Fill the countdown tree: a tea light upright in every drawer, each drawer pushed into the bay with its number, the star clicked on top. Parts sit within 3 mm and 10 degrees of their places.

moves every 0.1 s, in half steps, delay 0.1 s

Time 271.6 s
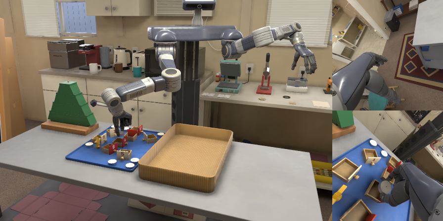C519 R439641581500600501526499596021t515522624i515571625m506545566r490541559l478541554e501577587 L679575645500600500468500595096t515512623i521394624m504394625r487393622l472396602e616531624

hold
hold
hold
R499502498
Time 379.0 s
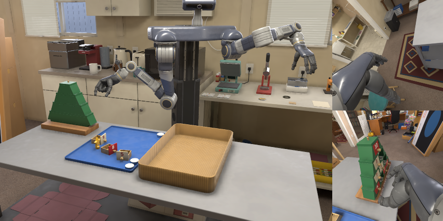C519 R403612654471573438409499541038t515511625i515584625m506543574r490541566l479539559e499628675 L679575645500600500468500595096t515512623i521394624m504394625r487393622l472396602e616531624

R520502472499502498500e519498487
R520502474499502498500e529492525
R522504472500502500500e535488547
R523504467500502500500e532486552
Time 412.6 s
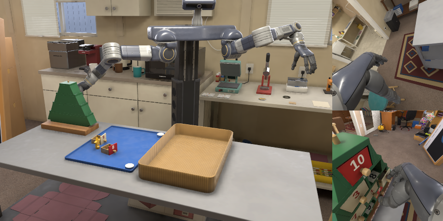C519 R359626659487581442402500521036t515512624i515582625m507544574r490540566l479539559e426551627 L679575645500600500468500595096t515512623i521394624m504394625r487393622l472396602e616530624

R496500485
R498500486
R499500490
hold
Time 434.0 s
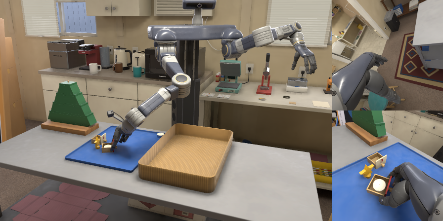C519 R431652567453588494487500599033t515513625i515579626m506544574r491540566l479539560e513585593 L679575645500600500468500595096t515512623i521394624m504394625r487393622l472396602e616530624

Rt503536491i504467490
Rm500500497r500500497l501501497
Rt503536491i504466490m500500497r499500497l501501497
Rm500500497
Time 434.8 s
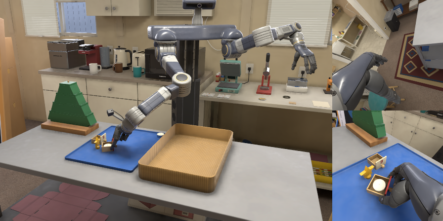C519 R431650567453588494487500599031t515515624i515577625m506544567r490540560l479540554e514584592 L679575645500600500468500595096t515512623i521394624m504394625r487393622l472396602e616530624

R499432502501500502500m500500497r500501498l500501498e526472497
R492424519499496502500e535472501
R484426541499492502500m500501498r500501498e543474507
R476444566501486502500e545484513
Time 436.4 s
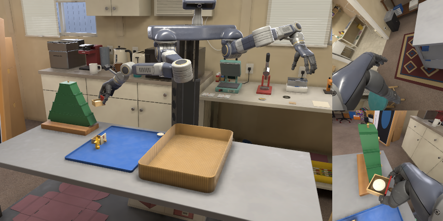C519 R407613632461588472444502583031t515515624i515577625m506545563r490542556l478542551e514566587 L679575645500600500468500595096t515512623i521394624m504394625r487393622l472396602e616530624

R459474589501476502500
R454478586501476502500
R449482583501474502500
R440486580500472500500e326514562
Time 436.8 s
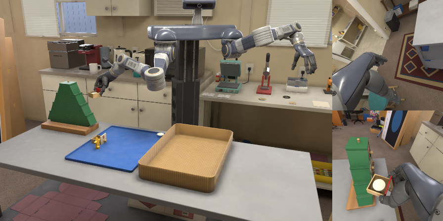C519 R398607652466587465431501572031t515515624i515577625m506545563r490542556l478542551e482576588 L679575645500600500468500595096t515512623i521394624m504394625r487393622l472396602e616530624

R430492574502472499500e341496579
R424504557501472502500t502535490r500501500
R421514537501474502500
R424522518501478502500
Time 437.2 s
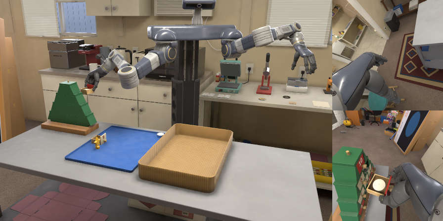C519 R382607667474587459416501555031t515515624i515577625m506545563r490543556l478542551e449578603 L679575645500600500468500595096t515512623i521394624m504394625r487393622l472396602e616530624

R431526504500482500500
R439524497500484500500
R448520497501486502500e472496534
R458516496501490502500e476494529
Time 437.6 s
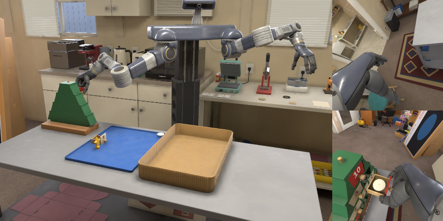C519 R366612668481588455409501540031t514515624i515577625m506545563r490543556l478542551e437578616 L679575645500600500468500595096t515512623i521394624m504394625r487393622l472396602e616530624

R468512496501492502500e482498525
R483508498
R496502499500498500500
R501500498500500500500
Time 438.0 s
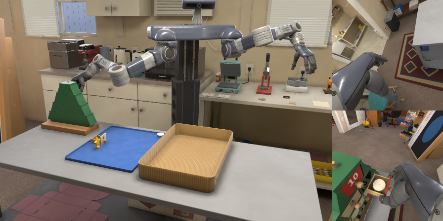C519 R361614668483587455407501537031t514515624i515577625m506545563r490543556l478542551e436578618 L679575645500600500468500595096t515512623i521394624m504394625r487393622l472396602e616530624

hold
hold
R500500492
R500500484498500501500
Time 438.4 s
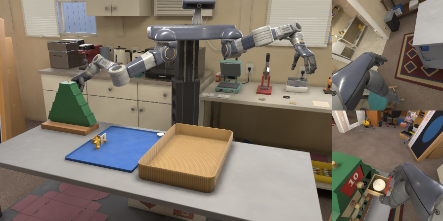C519 R361614668483587455407501537031t514515624i515577625m506545563r490543556l478542551e435578619 L679575645500600500468500595096t515512623i521394624m504394625r487393622l472396602e616530624

R497500480
R494500479
R493502473
R492502471
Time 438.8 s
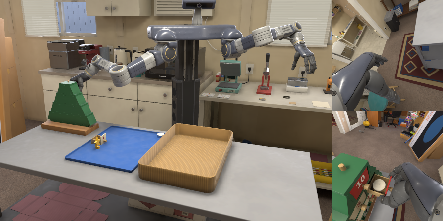C519 R359614663483587454407501537031t514515624i515577625m506545563r490543556l478542551e437578616 L679575645500600500468500595096t515512623i521394624m504394625r487393622l472396602e616530624

R493502473
R493502473
R492502477
R495500481
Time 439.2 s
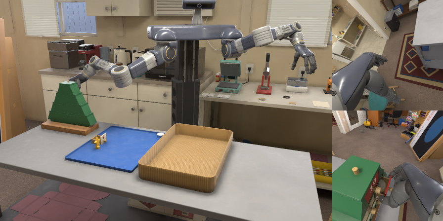C519 R357615657483587454407501537031t514515624i515577625m506545563r490543556l478542551e439579613 L679575645500600500468500595096t515512623i521394624m504394625r487393622l472396602e616530624

R499500488
hold
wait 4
R502498501
hold
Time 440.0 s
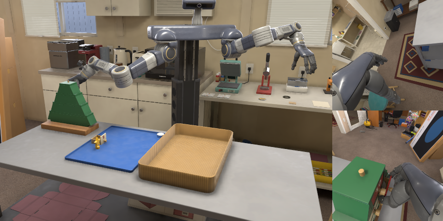C519 R357615656483587454407501537031t514515624i515577625m506545563r490543556l478542551e440579613 L679575645500600500468500595096t515512623i521394624m504394625r487393622l472396602e616530624

hold
hold
Rt501518497i502482497
Rt500499500i500499500
Rt500498500i500501500
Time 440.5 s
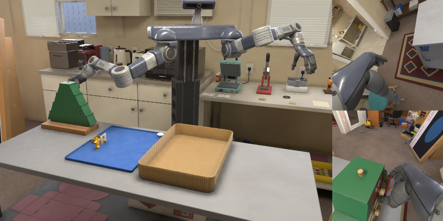C519 R357614656483587454407501537031t514515624i515578625m506545563r490543556l478542551e440579613 L679575645500600500468500595096t515512623i521394624m504394625r487393622l472396602e616530624

Rt500498500i500503500
Rt500498500i500504500
Rt500497500i500504500
R508496508t500496500i500502500m500500501r500500501l500500501
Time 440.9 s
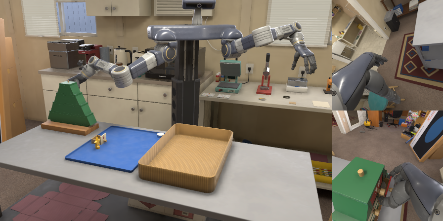C519 R357614656483587454407501537037t514511624i514582625m506545563r490543556l478542551e440579613 L679575645500600500468500595096t515512623i521394624m504394625r487393622l472396602e616530624

R520488528498498501500t500499500i500499500m500499505r500499502l500499504e483490515
R530486529495490503500t501501500m500498507r500498506l500499503e477488523
R540492510487480505500t501502500m500499507r500499504l501498505
R540498494485478504500m500500506l500500503
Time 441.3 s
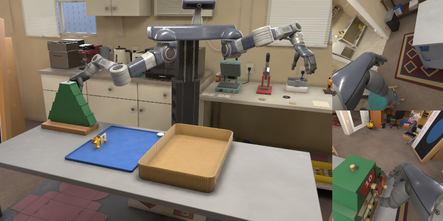C519 R361612661484585450405500532037t515510624i514582625m506543569r490541560l478541554e437577615 L679575645500600500468500595096t515512623i521394624m504394625r487393622l472396602e616530624

R528500489488484503500t500501500r500500502l500500503
R515500486495490503500t500501500l500500502
R504502483m500500501r500500502
R497502480r500500502l501500501
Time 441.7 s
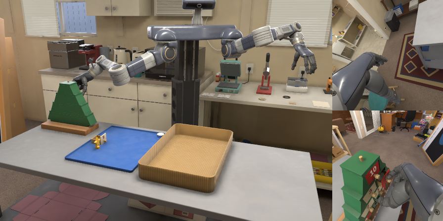C519 R367612658487581443402500521036t515511624i514581625m506543573r490541563l478540558e436577617 L679575645500600500468500595096t515512623i521394624m504394625r487393622l472396602e616530624

R495500481r500500502l501500501
R495500483
R496500485i501500500r500499501l500499501
R497500488r500499501
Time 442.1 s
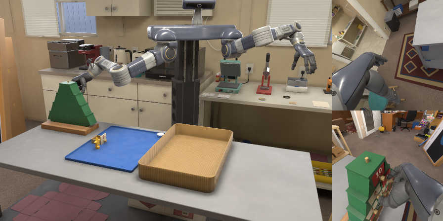C519 R365612655487581443402500521036t515511624i514581625m506543574r490541565l479540559e437578615 L679575645500600500468500595096t515512623i521394624m504394625r487393622l472396602e616530624

hold
Rr500500501
Ri500501500
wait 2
R509498518t500499500i500503500
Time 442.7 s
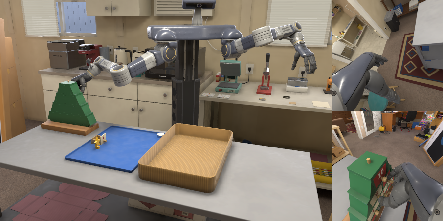C519 R365612654487581443402500521036t515511624i515581625m506543574r490540566l478539559e438577615 L679575645500600500468500595096t515512623i521394624m504394625r487393622l472396602e616530624

R520496538499502498500i500504500
R537502538503512495500i500502500e494498508
R550510526506524490500
R553516507507530488500i500499500
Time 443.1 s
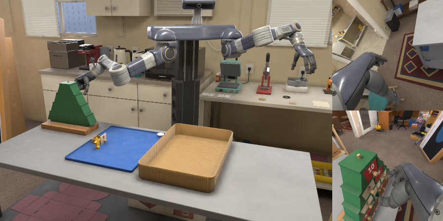C519 R370612661486582444404502528038t515511624i515584625m506543574r490540566l478539559e437577616 L679575645500600500468500595096t515512623i521394624m504394625r487393622l472396602e616530624

R553520490507532488500
R552522484507534488500
R550522487509534487500
R548522487509534485500e562498451
